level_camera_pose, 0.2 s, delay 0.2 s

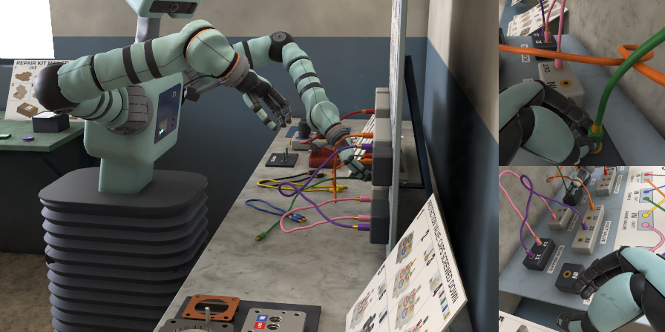R 49 273 1229, 53 79 -31, 51 0 86, 27, tips 13 20 104, 18 59 105, 3 59 105. L 296 526 1710, 67 74 -5, 8 0 100, 4, tips 10 -32 103, 18 -50 106, 2 -47 104. Base. Camera 659, 0 28 96, 100 2 0
R512568557553579469551500586027t500500500i500500500m500500500 L574631678567574495508500600004t500500500i500500500m500500500 B500500500

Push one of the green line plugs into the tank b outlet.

R513568557552579469551500586027i500499500m500499500 L574632677567574495508500600010t500503500i500497500m503494501
